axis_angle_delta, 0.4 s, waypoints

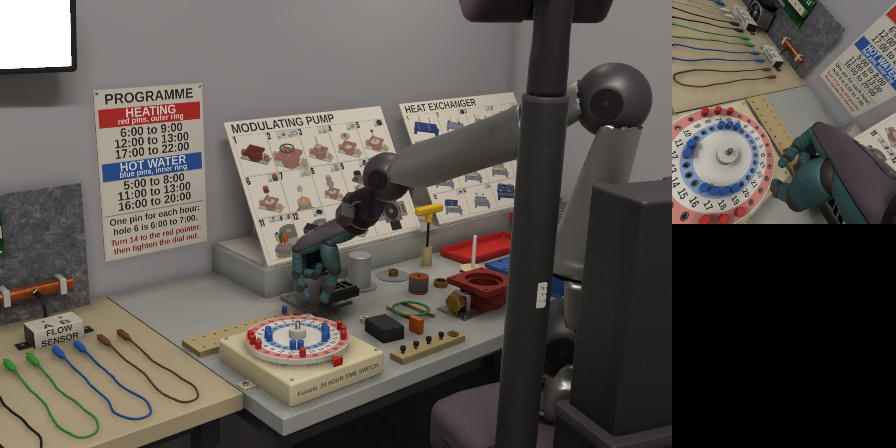R 347 282 99, 0 0 -100, 70 71 0, 7, tips 15 31 124, 16 63 126, 6 43 74, -10 41 64, -22 40 59. Base. Camera -823 703 585, 89 -35 -28, -36 -93 1

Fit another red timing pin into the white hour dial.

position: 8.5 3.8 -3.7; rotation: -0.11 -0.09 -0.99 3.3; gripper: 0.8; thumb: 0.0 0.0 0.0; index: 0.0 -0.1 0.0; middle: 0.0 0.0 0.0; ring: 0.0 0.0 0.1; little: 0.1 0.0 0.1
base: 0.0 0.0 0.0
